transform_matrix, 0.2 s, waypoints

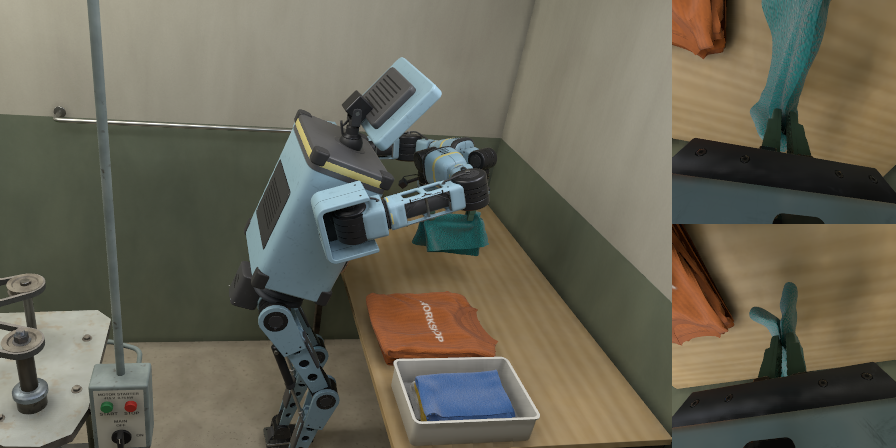R 402 59 1052, 24 0 -97, -1 100 -1, 8. L 539 56 1052, 0 0 -100, 2 100 0, 9. Base. Camera -372 -1667 1981, 22 85 -47, 97 -20 11
right matrix: -0.971 -0.014 0.237 0.402 -0.015 1.000 -0.002 0.059 -0.237 -0.006 -0.972 1.052; gripper: 0.008
left matrix: -1.000 0.020 0.002 0.539 0.020 1.000 -0.003 0.056 -0.002 -0.003 -1.000 1.052; gripper: 0.009
base: 0.000 0.000 0.000

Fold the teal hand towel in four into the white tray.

right matrix: -0.973 -0.016 0.230 0.402 -0.014 1.000 0.010 0.059 -0.230 0.006 -0.973 1.052; gripper: 0.004
left matrix: -1.000 0.017 0.004 0.540 0.017 1.000 -0.008 0.056 -0.004 -0.008 -1.000 1.052; gripper: 0.007
